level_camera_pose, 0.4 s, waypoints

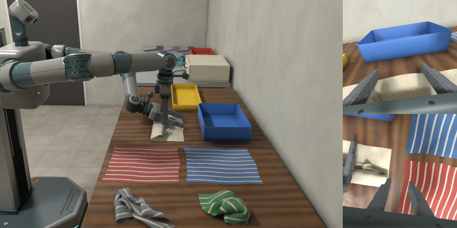R -14 548 1297, 0 100 0, 1 0 -100, 45. L 66 652 1532, 94 33 0, 0 0 -100, 109. Base. Camera 676, 1 37 93, 100 -2 0
R496637574500600500501500400045 L517663633594533500500500400109 B500500500

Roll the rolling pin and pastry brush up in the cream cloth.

L519663633595532500500500400109
